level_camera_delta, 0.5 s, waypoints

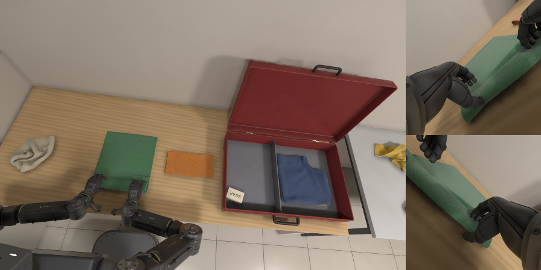R -222 1165 246, -1 95 30, -2 -30 95, 35, tips 12 16 104, 18 63 105, 4 63 105, -11 64 102, -23 65 92. L -381 1135 262, 5 96 29, -16 30 -94, 35, tips 13 -15 105, 18 -63 105, 3 -63 105, -11 -64 102, -23 -65 92. Base. Camera 1965, 11 89 45, 99 -12 0

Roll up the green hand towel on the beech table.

R500500500500500500501t500501500i500500500m500499500r500500500l500499500 L500531499500500500501t500500500i500500500m500500500r500500500l500500500
